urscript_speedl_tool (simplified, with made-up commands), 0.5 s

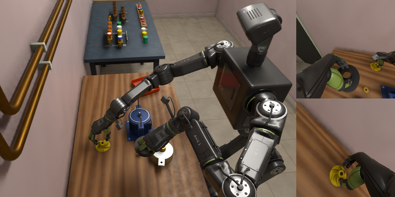R -217 944 744, 0 100 -1, -95 0 -30, 40, tips 15 20 124, 24 75 126, 6 74 125, -10 40 66, -22 39 60. L 5 769 600, -33 87 37, 74 0 67, 31, tips 15 -23 124, 23 -68 125, 6 -70 124, -10 -43 56, -22 -42 51. Base. Camera 1772, 1 66 75, 100 -2 0

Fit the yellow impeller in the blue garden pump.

right: speedl(in_tool([-0.002, -0.001, 0.039, 0.00, 0.00, 0.00]), a=5)
right: rq_move(192)
right: set_thumb([0.000, 0.013, 0.000])
right: set_index([0.000, -0.017, 0.000])
right: set_middle([0.000, -0.017, 0.000])
right: set_ring([0.000, 0.000, 0.000])
right: set_little([0.000, 0.000, 0.000])
left: speedl(in_tool([0.000, 0.000, 0.000, 0.00, 0.00, 0.00]), a=5)
left: rq_move(213)
left: set_thumb([0.000, 0.000, 0.000])
left: set_index([0.000, 0.000, 0.000])
left: set_middle([0.000, 0.000, 0.000])
left: set_ring([0.000, 0.000, 0.000])
left: set_little([0.000, 0.000, 0.000])
set_base([0.000, 0.000, 0.000])
